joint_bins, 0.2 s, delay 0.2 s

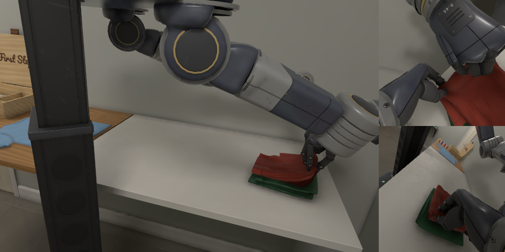R joints 24 69 -73 34 104 -104 -116, 526 -179 94, -8 10 -99, -60 79 13, 2, tips 15 32 124, 22 49 125, 1 50 127, -13 48 122, -27 49 109. L joints -11 70 -61 32 63 -59 -16, 624 -105 94, -8 11 -99, -60 79 14, 3, tips 14 -34 125, 22 -52 126, 7 -53 127, -13 -49 123, -28 -49 109. Torso joints 588. Base. Camera -119 -584 462, 45 81 -37, 89 -46 7

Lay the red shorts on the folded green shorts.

126 127 128 123 127 129 124 1 128 128 128 128 128 128 128 128 128 128 128 128 128 128 128 126 127 129 123 128 131 125 0 128 128 128 128 128 128 128 128 128 128 128 128 128 128 128 128 128 128 128
